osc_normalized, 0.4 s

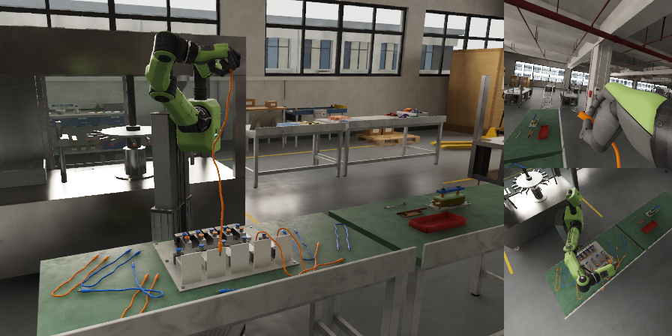R 374 -563 1615, 41 59 -69, 83 6 55, 0, tips 19 36 105, 19 56 107, 6 45 63, -10 43 56. Base. Camera 734 -1804 1629, -23 94 -24, 97 24 1

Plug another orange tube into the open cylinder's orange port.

[0.069, 0.017, -0.035, -0.055, 0.013, 0.010, 0.99, -0.015, -0.039, 0.042, -0.006, 0.025, 0.031, 0.000, -0.001, -0.013, 0.000, 0.006, -0.013, 0.000, 0.000, 0.000]
